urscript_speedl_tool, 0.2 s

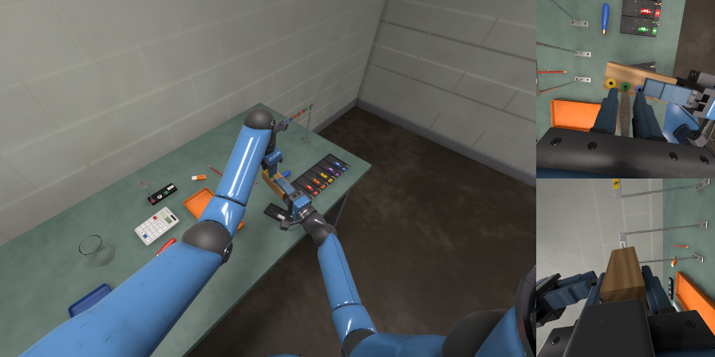R 42 674 547, -58 -7 81, 1 100 9, 46. L 4 601 561, 11 97 20, 64 8 -77, 24. Base. Camera 874, 0 76 65, 100 0 0

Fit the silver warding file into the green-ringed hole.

speedl(in_tool([0.000, 0.000, 0.000, 0.00, 0.00, 0.00]), a=5) # right
rq_move(174) # right
speedl(in_tool([0.002, -0.002, 0.000, 0.00, 0.00, 0.00]), a=5) # left
rq_move(255) # left
set_base([0.000, 0.000, 0.00])
